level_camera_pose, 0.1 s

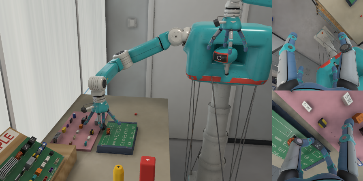R -158 610 1131, 7 100 -1, 10 0 99, 27, tips 0 -21 123, 86 0 117, 0 20 123, -87 0 116. L 380 209 1063, 0 100 0, -98 0 19, 126, tips 0 73 123, 73 0 123, 0 -73 123, -73 0 123. Base. Camera 1512, 1 35 94, 100 -2 0
R460653533507600499510500599027t500500500i500500500m500500500r500500500 L595552516500600500402500519126t500500500i500500500m500500500r500500500 B500500500

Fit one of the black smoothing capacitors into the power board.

R462651533507600499510500599013t500502499i504500497m500495498r496500497
